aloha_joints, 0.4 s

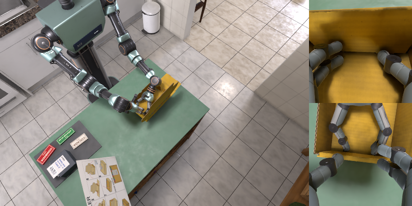R joints 38 -7 74 18 -109 1, 596 -95 109, 1 38 -92, 98 16 8, 49, tips 0 -34 145, 12 32 147, -12 33 147. L joints 32 -11 48 53 -72 -10, 597 -72 21, 12 -87 -48, -99 -6 -14, 51, tips 0 34 146, 12 -34 147, -12 -33 147. Torso joints 795. Base. Camera 1003 -370 1251, -27 30 -91, 76 65 -1
[0.567, -0.195, 0.829, 0.923, -1.252, -0.180, 0.40, 0.000, 0.034, 0.146, 0.012, -0.034, 0.147, -0.012, -0.033, 0.147, 0.665, -0.121, 1.296, 0.315, -1.909, 0.012, 0.39, 0.000, -0.034, 0.145, 0.012, 0.032, 0.147, -0.012, 0.033, 0.147, 0.795, 0.000, 0.000, 0.000]

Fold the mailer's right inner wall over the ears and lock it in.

[0.582, -0.204, 0.789, 0.910, -1.222, -0.205, 0.42, 0.000, 0.035, 0.146, 0.012, -0.036, 0.147, -0.012, -0.033, 0.147, 0.668, -0.138, 1.261, 0.259, -1.881, 0.001, 0.39, 0.000, -0.035, 0.145, 0.012, 0.032, 0.146, -0.012, 0.033, 0.147, 0.794, 0.000, 0.000, 0.000]
